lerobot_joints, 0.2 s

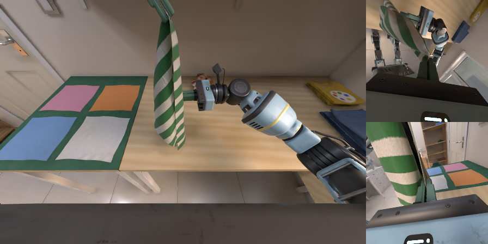R joints 81 30 -56 93 131 -45 -67, 523 24 1028, -4 100 -4, 100 4 0, 2. L joints 141 25 -76 76 133 -90 71, 485 32 1255, -15 -59 -80, 16 -81 57, 3. Torso joints 405. Base. Head 0 52. Camera 190 0 1304, 62 0 -78, 0 -100 0
{"right_j1.pos": 81.2, "right_j2.pos": 30.2, "right_j3.pos": -55.8, "right_j4.pos": 93.4, "right_j5.pos": 131.4, "right_j6.pos": -45.1, "right_j7.pos": -67.4, "right_grip.pos": 2, "left_j1.pos": 140.8, "left_j2.pos": 24.8, "left_j3.pos": -76.4, "left_j4.pos": 75.6, "left_j5.pos": 133.2, "left_j6.pos": -89.8, "left_j7.pos": 70.7, "left_grip.pos": 2, "t1.pos": 405.4, "forward.pos": 0.0, "left.pos": 0.0, "turn_left.pos": 0.0, "pan.pos": 0.0, "tilt.pos": 51.5}

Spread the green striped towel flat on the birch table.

{"right_j1.pos": 82.8, "right_j2.pos": 32.1, "right_j3.pos": -56.8, "right_j4.pos": 94.5, "right_j5.pos": 130.0, "right_j6.pos": -45.1, "right_j7.pos": -65.1, "right_grip.pos": 2, "left_j1.pos": 140.9, "left_j2.pos": 23.9, "left_j3.pos": -75.9, "left_j4.pos": 74.2, "left_j5.pos": 131.8, "left_j6.pos": -92.5, "left_j7.pos": 65.4, "left_grip.pos": 0, "t1.pos": 405.5, "forward.pos": 0.0, "left.pos": 0.0, "turn_left.pos": 0.0, "pan.pos": 0.0, "tilt.pos": 51.5}
